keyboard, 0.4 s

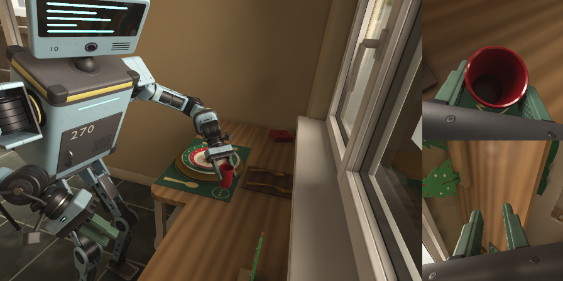R -217 482 440, 71 70 2, -70 71 -2, 26. L 95 580 865, 34 68 -65, -88 -1 -48, 56. Base. Camera 670, 2 44 90, 100 -5 0

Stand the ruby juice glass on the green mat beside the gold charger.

L> a16 f6 s5 e1 x10
